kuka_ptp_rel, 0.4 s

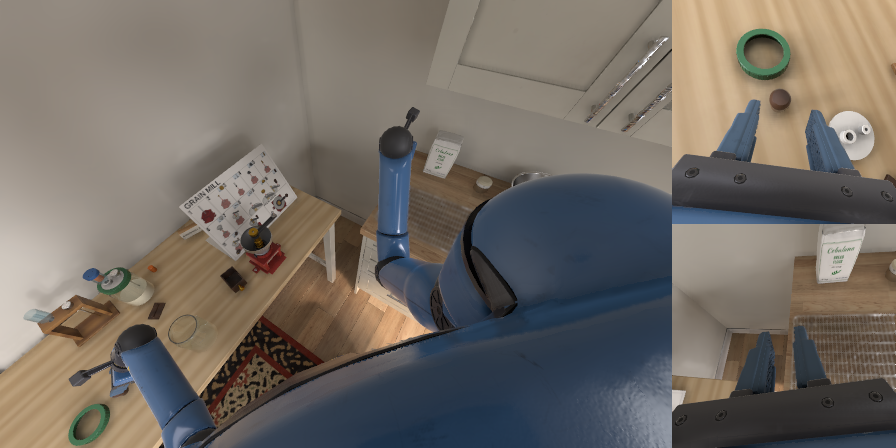R joints 26 24 121 -19 -96 -167, 559 -539 413, 49 -59 -64, -76 -65 0, 23. L joints 19 2 91 -40 -79 -105, 436 474 101, 0 69 -73, 100 2 1, 50. Torso joints 814. Base. Camera 109 -63 893, 51 -28 -82, -49 -87 -1

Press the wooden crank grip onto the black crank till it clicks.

R: PTP_REL {A1 0.06, A2 -0.03, A3 0.10, A4 0.06, A5 -0.04, A6 -0.03}
L: PTP_REL {A1 1.91, A2 -0.02, A3 -3.09, A4 -0.26, A5 3.28, A6 0.75}
